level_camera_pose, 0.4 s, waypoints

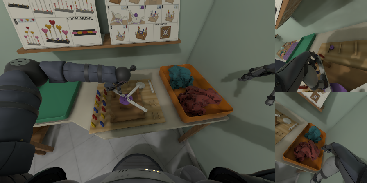R 439 252 233, 0 100 0, 0 0 100, 96, tips 15 -12 123, 21 106 124, 4 106 125, -13 107 122, -28 104 102. L -145 454 400, -1 100 0, 80 1 -60, 24, tips 17 -20 106, 16 -74 108, 7 -44 66, -10 -42 58, -21 -41 53. Base. Head 0 49. Camera 571, 0 75 66, 100 0 0
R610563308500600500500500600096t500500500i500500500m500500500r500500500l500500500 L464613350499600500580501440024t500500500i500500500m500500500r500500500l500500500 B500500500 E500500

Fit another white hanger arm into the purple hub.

L464616350499600500580501440009t500497499i500503499
